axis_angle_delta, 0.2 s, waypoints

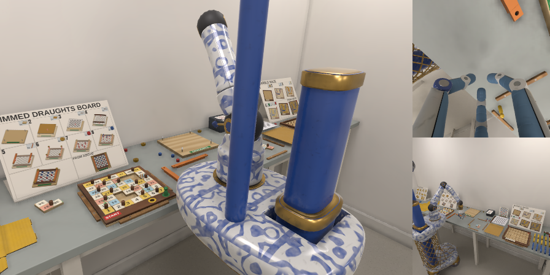R 316 -268 75, 0 0 -100, 35 -94 0, 25, tips 0 -20 147, 18 11 147, -18 11 147. Base. Camera -388 562 542, 68 -64 -36, -67 -74 3

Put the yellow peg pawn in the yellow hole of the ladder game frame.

position: -1.8 -6.1 0.0; rotation: 0.00 0.01 1.00 0.5; gripper: 2.6; thumb: 0.0 0.0 0.0; index: 0.0 0.0 0.0; middle: 0.0 0.0 0.0
base: 0.0 0.0 0.0
